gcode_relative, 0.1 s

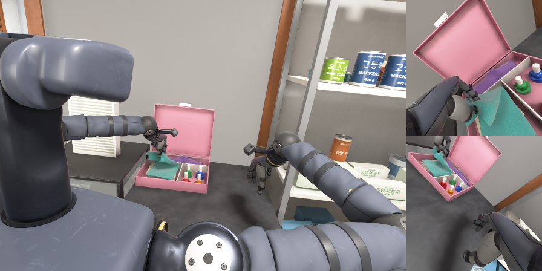R 511 -386 142, 0 0 -100, 97 22 0, 52, tips 15 13 125, 23 81 125, 6 80 125, -10 40 66, -21 39 59. L 745 6 109, 16 -2 -99, -98 8 -16, 2, tips 9 -38 123, 23 -54 124, 6 -58 126, -10 -43 56, -22 -42 51. Base. Camera -184 -211 545, 94 3 -33, 7 -99 9

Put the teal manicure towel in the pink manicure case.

T1 G91 G1 X0.0 Y0.0 Z0.0 A0.0 B0.0 C0.0 S52.0
T2 G91 G1 X-6.0 Y-1.1 Z-4.8 A0.1 B0.5 C-0.3 S0.0
